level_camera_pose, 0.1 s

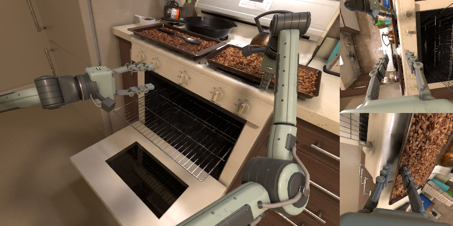R 359 274 544, 36 81 47, 49 -59 65, 30. L -44 258 473, 83 7 56, -1 99 -12, 48. Camera 1220, 5 63 77, 100 -9 0
R590568386536581547549441565030 L489564368583507556499599488048

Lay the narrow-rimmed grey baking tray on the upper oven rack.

R590569386536581547548441565030 L491566369583505556500600491049
